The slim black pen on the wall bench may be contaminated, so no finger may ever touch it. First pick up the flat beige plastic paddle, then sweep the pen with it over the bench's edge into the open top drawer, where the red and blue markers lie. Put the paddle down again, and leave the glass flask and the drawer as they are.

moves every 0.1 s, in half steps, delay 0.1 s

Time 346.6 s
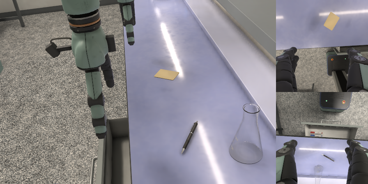C534 R470593384500600500494500600152t500408677i515590678m485590678e403476350 L482601508500600500506500400152t500592677i515409678m485409678e404488507

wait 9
L501502499
R502500493 L507508496500504500500t500496500i500504500m500504500
R502500484 L516516493500508500500t500493500i500508500m500508500
R502500470 L526526489500512500500t500490500i500510500m500510500
R501500460 L530532485500514500500t500489500i500510500m500510500
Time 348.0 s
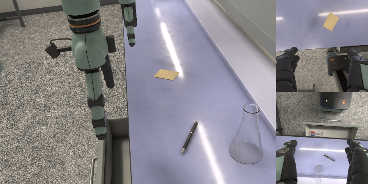C534 R470593382500600500494500600152t500408677i515590678m485590678e403476350 L483603508500600500504500400152t500588677i515414678m485414678e406490506

R501500449 L531534484500514500500t500491500i500510500m500510500
R503500442 L533532485500516500500t500493500i500511500m500511500
R504500438 L533532485501516499500t500494500i500511500m500511500
R506500436 L533534485500516497500t500494500i500511500m500511500
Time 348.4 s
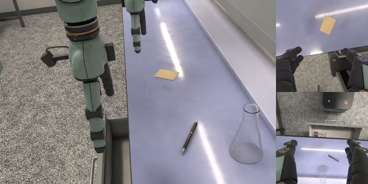C534 R471593372500600500494500600152t500408677i515590678m485590678e401476345 L490610504499600500493500400127t500576677i515427678m485427678e413498505

R504500438 L533534485499516499500t500493500i500511500m500511500
R503500439 L533534485500514500500t500493500i500511500m500511500
R502500448 L533534485500514500500t500492500i500511500m500511500
R504500455 L531534484500514500500t500492500i500511500m500511500
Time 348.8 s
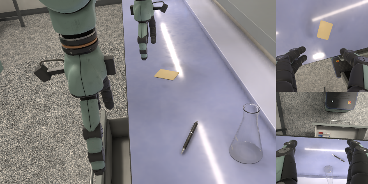C534 R472593359500600500494500600152t500408677i515590678m485590678e399476339 L497617501499600500481500402106t500568677i515440678m485440678e419506503

R502498468 L531532486500516497500t500491500i500512498m500512498
R500498480 L531532486500516497500t500491500i500512493m500512493
R499500490 L530530488500514500500t500491499i500511489m500511489
L529528486500512500500t500491499i500504494m500504494
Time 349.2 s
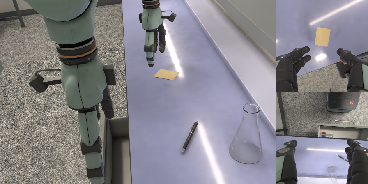C534 R472593352500600500494500600152t500408677i515590678m485590678e399476336 L504624498500600500470500405081t500558677i515454676m485454676e424516500

L527526488500512497500t500491497i500502495m500502495
L523524489500512497500t500490493
L521522491500510500500t500492493i500501498m500501498
L521522491500508500500t500494502i500505498m500505498
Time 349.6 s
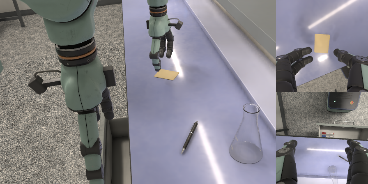C534 R472593351500600500494500600152t500408677i515590678m485590678e399476336 L509630496500600500462500408064t500547674i515461668m485461668e428525497

L519520490500508500500t500500499i500500499m500500499
L516516490500508500500t500497496i500501500m500501500
L514514492500508500500t500493495i500503500m500503500
L514514495500506497500t500499496i500498501m500498501
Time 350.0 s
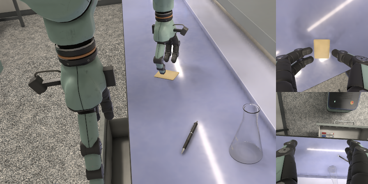C534 R472593351500600500494500600152t500408677i515590678m485590678e399476336 L513634494499600500456500410057t500542671i515462666m485462666e431533494

L511512495500504497500t500501498
L510510496500504500500t500503498
L507508496500504500500i500499500m500499500
L507506499
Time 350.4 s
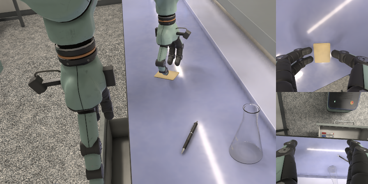C534 R472593352500600500494500600152t500408677i515590678m485590678e399476336 L516636492500600500453500412056t500540666i515461667m485461667e432538493

L504502499500502500500
L501502499
hold
L500500500
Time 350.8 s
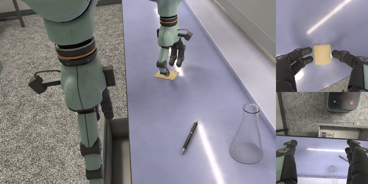C534 R472593352500600500494500600152t500408677i515590678m485590678e399476336 L517637492500600500451500413057t500540666i515461667m485461667e432541492

hold
hold
L500516500
L500532500
L499536501
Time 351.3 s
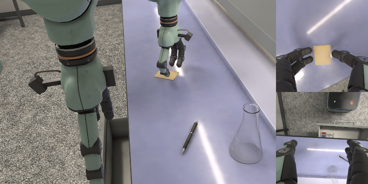C534 R472593351500600500494500600152t500408677i515590678m485590678e399476336 L517638492500600500451500413057t500540666i515461667m485461667e432541492

L500524500
L500512500
hold
hold
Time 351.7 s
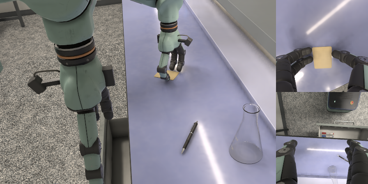C534 R472593351500600500494500600152t500408677i515590678m485590678e399476336 L517642492500600500451500413057t500540665i515461667m485461667e433545491

L500514500t500496495i500503495m500503495
L500516500t500493493i500507493m500507493
Lt500490494i500509494m500510494
Lt500491498i500510497m500510497
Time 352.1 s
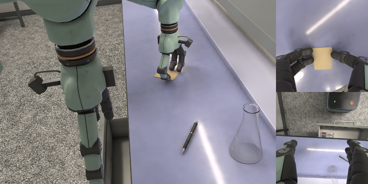C534 R472594351500600500494500600152t500408677i515590678m485590678e399476336 L517644492500600500451500413049t500537660i515465662m485465662e433546491

Lt500500504i500501500m500501500
L497502500t500496502i500503499m500504499
L497490500t500491500i500506498m500506498
L499476496t500489499i500507498m500507498
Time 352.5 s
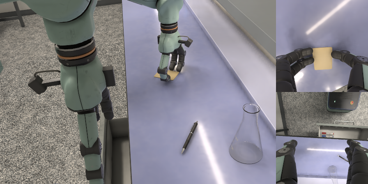C534 R472593351500600500494500600152t500408677i515590678m485590678e399476336 L517643492500600500451500413051t500538663i515465662m485465662e433546491

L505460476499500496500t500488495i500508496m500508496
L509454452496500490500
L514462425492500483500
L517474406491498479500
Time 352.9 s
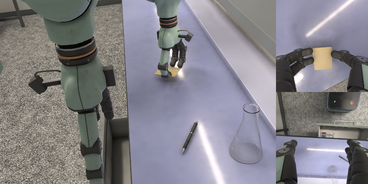C534 R472593352500600500494500600152t500408677i515590678m485590678e399476336 L518636485505600498451500413050t500538663i515465661m485465661e432537491

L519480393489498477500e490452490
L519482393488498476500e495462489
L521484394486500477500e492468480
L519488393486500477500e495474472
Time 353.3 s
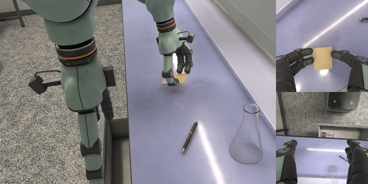C534 R472593352500600500494500600152t500408677i515590678m485590678e399476336 L523632463521597490453501412050t500538663i515465661m485465661e430527488

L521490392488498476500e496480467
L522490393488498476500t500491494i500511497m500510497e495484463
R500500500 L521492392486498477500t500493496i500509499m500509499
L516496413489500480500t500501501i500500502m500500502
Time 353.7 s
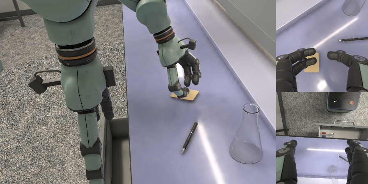C534 R472594351500600500494500600152t500408677i515590678m485590678e399476336 L528629440537591482454501411028t500525657i515475658m485475658e429523481

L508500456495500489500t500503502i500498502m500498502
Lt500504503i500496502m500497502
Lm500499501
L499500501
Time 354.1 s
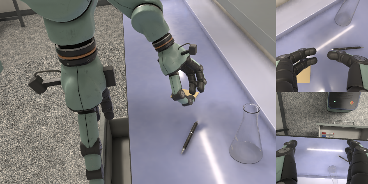C534 R472593351500600500494500600152t500408677i515590678m485590678e399476336 L530629431543588479454501411029t500527658i515475660m485475660e429522475

hold
hold
L494502511500498500500t500503500i500496500m500496500
L485506528499496501500t500507500i500493500m500493500
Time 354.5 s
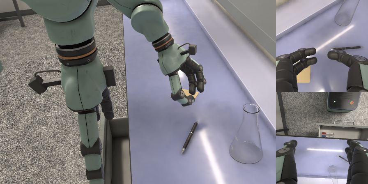C534 R472593351500600500494500600152t500408677i515590678m485590678e399476336 L529629431543588479454501411030t500527659i515474660m485475660e429522475

L475510546497494503500t500510503i500490503m500490503
L466514557496492504500t500510506i500489507m500489507
L465514562496492504500t500507506i500492507
L466512554497492503500
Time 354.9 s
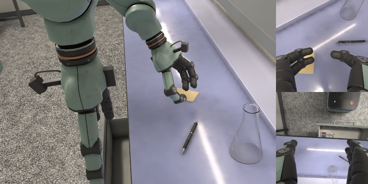C534 R472593351500600500494500600152t500408677i515590678m485590678e399476336 L524631441543588479459499409052t500538663i515463665m485463665e428518481

L472510546497494503500
L478508535497494503500
L485506528
L491504517
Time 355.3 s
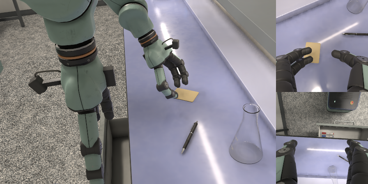C534 R472593351500600500494500600152t500408677i515590678m485590678e399476336 L518633450543588479463496407057t500540666i515460667m485461667e426514488

L497500508
L497500503t500501500
hold
hold
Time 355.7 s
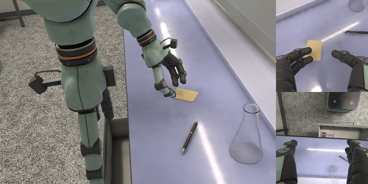C534 R472593351500600500494500600152t500408677i515590678m485590678e399476336 L517634452542588479463496407057t500540666i515460667m485461667e425514489

L519506490500498500500
L534512484
L533520482
L521522491
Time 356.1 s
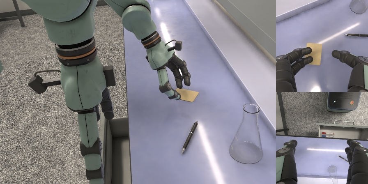C534 R472593351500600500494500600152t500408677i515590678m485590678e399476336 L521635450542588480464496407058t500541666i515460667m485461667e427517487

L509524495
L501520499
L489512500
L476506498
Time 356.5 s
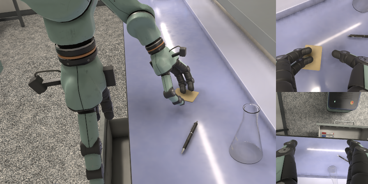C534 R472593351500600500494500600152t500408677i515590678m485590678e399476336 L524639449542588480464496407057t500541666i515460667m485461666e429522486

L459504498m500499501
L451504498
L445504497
L445502497500500503500
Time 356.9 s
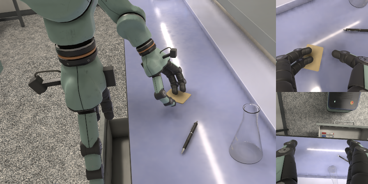C534 R472593351500600500494500600152t500408677i515590678m485590678e399476336 L517639449543588480464496407057t500541666i515460667m485462666e427517485

L460490502503502509500m500498502
L482480504507504513500
L504482510514506520500
L511494512518510527500m500501499
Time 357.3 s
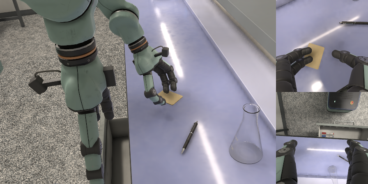C534 R472593352500600500494500600152t500408677i515590678m485590678e399476336 L509637449537591483462498407058t500541666i515460667m485460668e424511483

L517500514518510530500e520546475
L517502514516510529500e521550461
L514502509514508526500e522556459
L514502509512508524500
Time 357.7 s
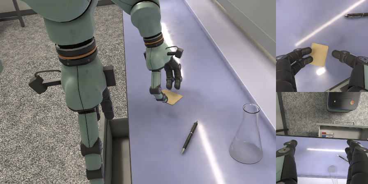C534 R472593351500600500494500600152t500408677i515590678m485590678e399476336 L512637452517598492456500410058t500541666i515460667m485461667e428519479

L514504509511508523500
L511504509511506520500
L506502506507504513500
hold
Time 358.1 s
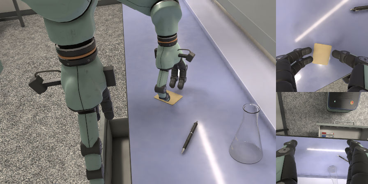C534 R472594351500600500494500600152t500408677i515590678m485590678e399476336 L514638454502600498451500413058t500541666i515460667m485461667e432533472

L501500501501500501500
L500500500
hold
L500500500501504499500
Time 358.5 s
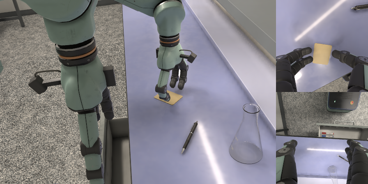C534 R472593351500600500494500600152t500408677i515590678m485590678e399476336 L514638454500600500451500413058t500541666i515460667m485461667e433537470

L501502499500512500500
L502504496500522500500
L503508494500528500500
L502510496500526500500
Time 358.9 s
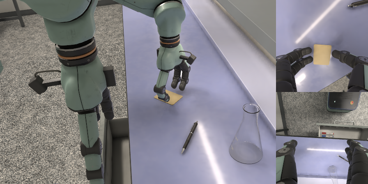C534 R472594351500600500494500600152t500408677i515590678m485590678e399476336 L514639454500600500441500419058t500541666i515460667m485461667e433538470

L501512499500516500500
L500514500
L500518500
L500518500
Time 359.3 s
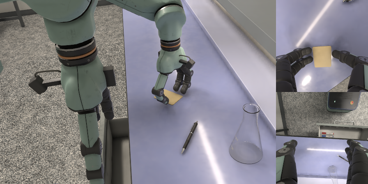C534 R472593351500600500494500600152t500408677i515590678m485590678e399476336 L515641453500600500433500425058t500541666i515460667m485461667e433540470

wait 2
Lt500500501
hold
L500508500t500496496i500503495m500503495
L500514500t500493493i500507493m500507493
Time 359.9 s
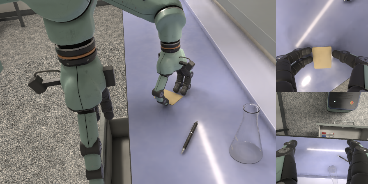C534 R472593351500600500494500600152t500408677i515590678m485590678e399476336 L515642453500600500434500425058t500541665i515461667m485461667e433541470

L500516500t500490494i500510494m500509494
L500510503t500491497i500510497m500510497
Lt500500504i500500501m500501500
Lt500497503i500503499m500503499
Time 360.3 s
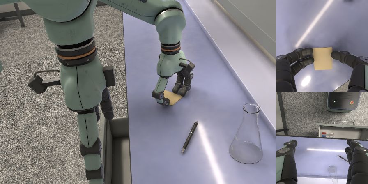C534 R472593351500600500494500600152t500408677i515590678m485590678e399476336 L515644453500600500434500425049t500538660i515466662m485466662e433543470

L500500503t500491501i500506498m500506498
L500486503t500489499i500507497
L504470493502500496500t500488497i500508496m500508496
L510454473496496490500t500488494
